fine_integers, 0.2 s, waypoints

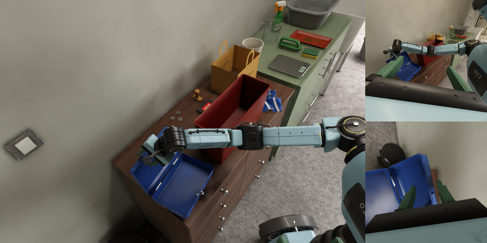R 728 -310 211, 61 -22 -76, 62 -45 64, 52. L 351 97 463, 4 -97 -24, -95 4 -31, 110. Camera 560 197 971, 1 -66 -75, -99 8 -9
72815,-31027,21119,22225,12279,6207,5193,35124,9651,46346,12269,-16292,13117,11000

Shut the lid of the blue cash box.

68633,-27249,19855,22249,12418,6216,5193,35164,9680,46332,12269,-16287,13115,11000
